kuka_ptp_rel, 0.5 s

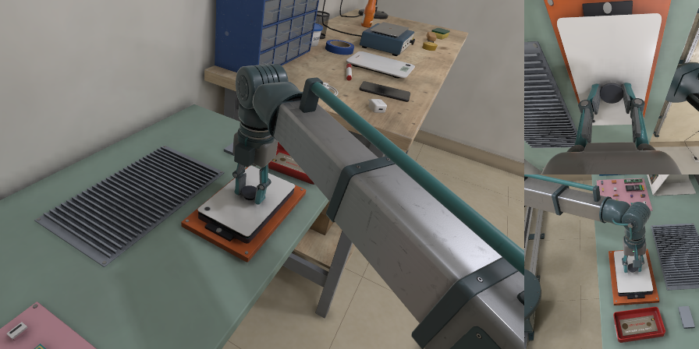R joints 31 95 139 139 0 -95 -121, 682 -378 47, 0 0 -100, -100 0 0, 36. Torso joints 527. Camera 403 129 509, 37 -72 -58, -85 -51 10

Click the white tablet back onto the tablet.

PTP_REL {A1 0.06, A2 -1.50, A3 0.2, A4 0.2, A5 -0.01, A6 1.42, A7 -0.32}
GRIP(25.9)
